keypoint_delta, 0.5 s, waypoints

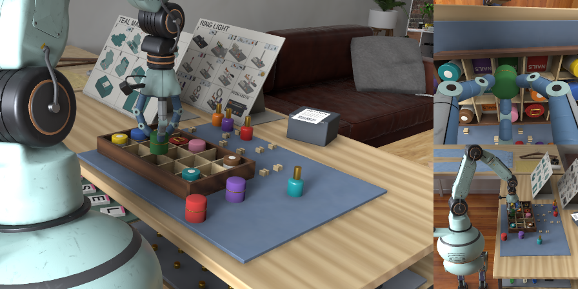R -104 404 1110, 1 100 0, -21 0 98, 33, tips 0 -26 146, 22 12 146, -21 12 146. Base. Camera 518, 2 36 93, 100 -6 0

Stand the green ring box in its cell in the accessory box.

R494510502495500514501500486t500510496i488493495m511493495 B500500500
